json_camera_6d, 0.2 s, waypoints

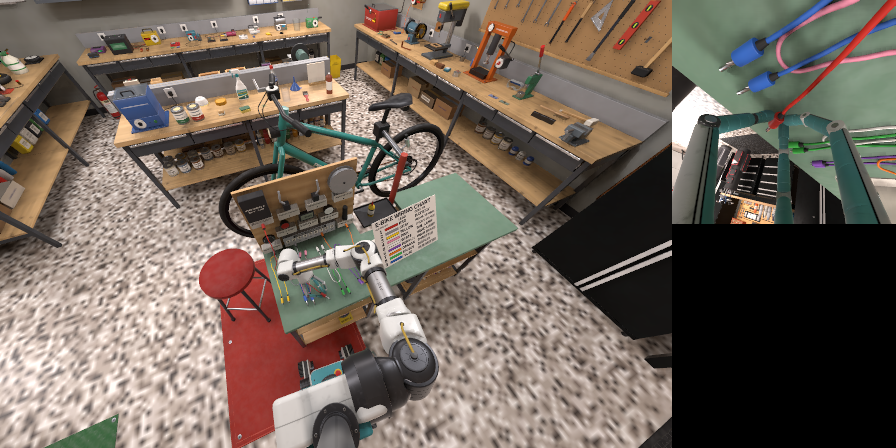R -66 353 1160, 52 67 54, 53 -74 42, 7, tips 0 -21 198, 4 2 200, -3 1 200. Base. Camera 1167, -1 -59 -80
{"arm": {"position": [-0.066, 0.353, 1.160], "rotation": [-0.676, -0.066, 0.733, 0.526, -0.741, 0.418], "gripper": 0.007, "thumb": [0.000, -0.021, 0.198], "index": [0.004, 0.002, 0.200], "middle": [-0.003, 0.001, 0.200]}, "base": [0.000, 0.000, 0.000]}

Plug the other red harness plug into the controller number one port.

{"arm": {"position": [-0.066, 0.335, 1.136], "rotation": [-0.678, -0.061, 0.732, 0.521, -0.742, 0.421], "gripper": 0.023, "thumb": [0.000, -0.004, 0.193], "index": [-0.022, -0.013, 0.186], "middle": [0.021, -0.013, 0.186]}, "base": [0.000, 0.000, 0.000]}
